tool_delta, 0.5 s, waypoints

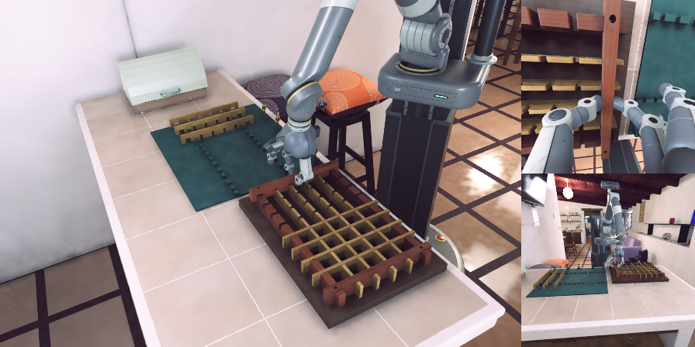R 57 711 985, -6 99 12, -44 -14 89, 12, tips 0 -20 175, 30 94 176, 0 15 178, -30 95 177. Base. Camera 794, -4 58 81, 100 6 0

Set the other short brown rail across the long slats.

R499499508502500500489t500518493i500500500m500473487r500500500 B500500500
